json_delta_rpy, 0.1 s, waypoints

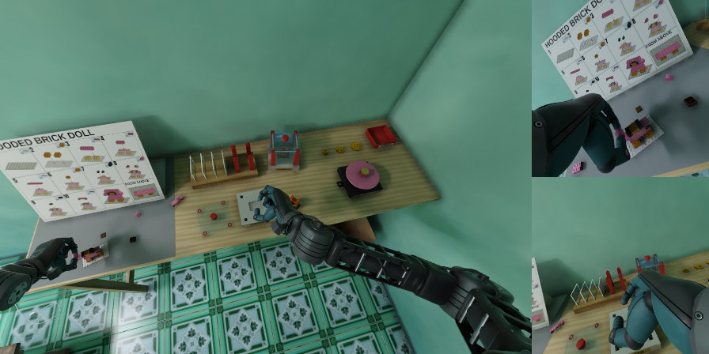R 471 -44 920, 31 67 -67, 91 -42 0, 13, tips 18 27 106, 18 67 108, 7 43 74, -10 40 66. L 473 533 809, -2 0 -100, -98 -19 2, 4, tips 18 -33 106, 18 -60 107, 7 -44 63, -10 -43 55. Base. Head -13 60. Camera 225 -15 1515, 49 -11 -87, -23 -97 0

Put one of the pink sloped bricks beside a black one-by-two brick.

{"right": {"position": {"x": 0.0, "y": -0.1, "z": 0.0}, "grip": 0.14, "thumb": {"thumb_x": 0.0, "thumb_y": -0.7, "thumb_z": -0.2}, "middle": {"middle_x": 0.0, "middle_y": 0.0, "middle_z": 0.1}, "ring": {"ring_x": 0.0, "ring_y": 0.0, "ring_z": 0.1}}, "left": {"position": {"x": -0.2, "y": -1.0, "z": -3.0}, "rotation": {"roll": -0.4, "pitch": 0.2, "yaw": -0.1}, "grip": 0.00, "thumb": {"thumb_x": -0.5, "thumb_y": -3.8, "thumb_z": -1.5}, "index": {"index_x": 0.1, "index_y": 4.4, "index_z": -1.5}, "middle": {"middle_x": 0.0, "middle_y": -0.1, "middle_z": 0.0}, "ring": {"ring_x": 0.0, "ring_y": 0.8, "ring_z": 0.5}}, "base": {"forward": 0.0, "left": 0.0, "turn_left": -0.1}}
